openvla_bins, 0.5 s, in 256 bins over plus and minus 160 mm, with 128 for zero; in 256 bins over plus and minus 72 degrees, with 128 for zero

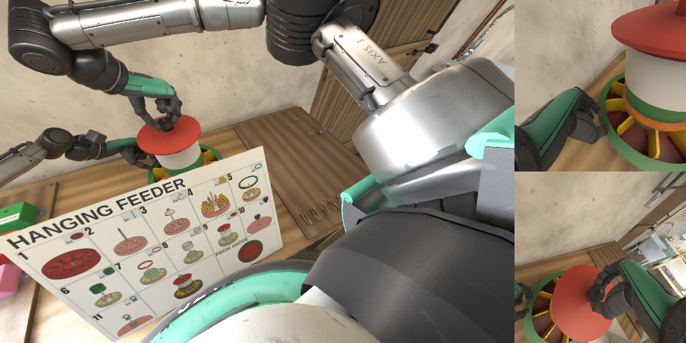R -231 -127 431, -3 59 80, 55 -66 51, 27, tips 14 24 124, 24 66 125, 6 66 125, -10 42 56, -22 42 51. L -358 -28 583, 39 61 69, -12 78 -61, 6, tips 15 -31 124, 16 -61 125, 6 -44 74, -10 -40 66, -21 -39 60. Base. Head -31 50. Camera 518, 3 -60 -80

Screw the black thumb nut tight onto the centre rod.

128 128 128 128 127 127 74 125 109 133 129 138 131 128 138 131 128 128 127 128 128 128 128 128 128 128 128 128 14 127 126 128 128 128 128 128 128 128 128 128 128 128 128 128 128 128 128 128 128
